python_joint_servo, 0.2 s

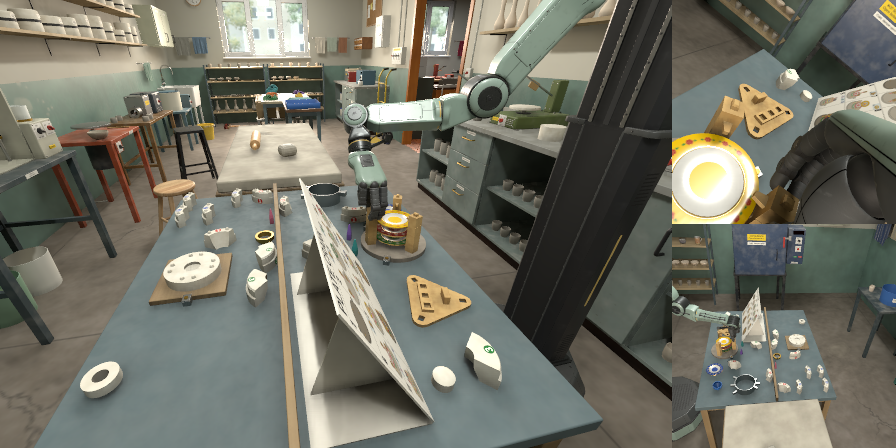R joints 17 28 58 37 -97 -106, 598 -38 121, 0 3 -100, 0 100 3, 30, tips 20 31 149, 30 81 150, 8 81 150, -14 51 68. Torso joints 834. Base. Camera 865 691 501, -19 -86 -48, -98 22 -1
arm.servo_j([0.301, 0.490, 1.013, 0.644, -1.698, -1.847])
arm.gripper.move(0.030)
arm.move_thumb(0.020, 0.031, 0.149)
arm.move_index(0.030, 0.081, 0.150)
arm.move_middle(0.008, 0.081, 0.150)
arm.move_ring(-0.014, 0.051, 0.068)
torso.move(0.834)
base.move(0.000, 0.000, 0.000)

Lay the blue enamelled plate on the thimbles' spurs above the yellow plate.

arm.servo_j([0.302, 0.482, 1.071, 0.649, -1.739, -1.818])
arm.gripper.move(0.050)
arm.move_thumb(0.020, 0.020, 0.149)
arm.move_index(0.030, 0.092, 0.150)
arm.move_middle(0.008, 0.092, 0.150)
arm.move_ring(-0.014, 0.050, 0.074)
